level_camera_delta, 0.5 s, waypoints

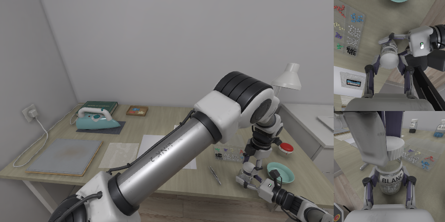R 347 636 430, -59 24 77, 80 1 61, 55. L 353 557 422, -1 100 -1, 26 -1 -97, 48. Camera 672, 0 54 84, 100 0 0

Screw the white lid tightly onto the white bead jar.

R500500500499499499493 L502506500500500500490
